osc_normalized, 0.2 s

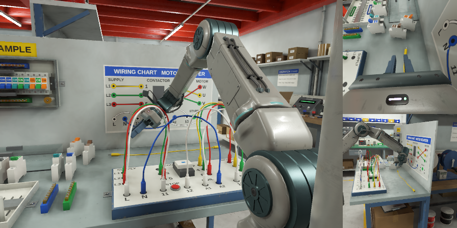R 665 65 94, 11 75 -65, 99 -15 -1, 21. Base. Camera -118 289 292, 88 -45 -14, -45 -89 2

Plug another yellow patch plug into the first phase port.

[0.059, 0.027, -0.052, 0.093, -0.016, -0.206, 0.62, 0.000, 0.000, 0.000]
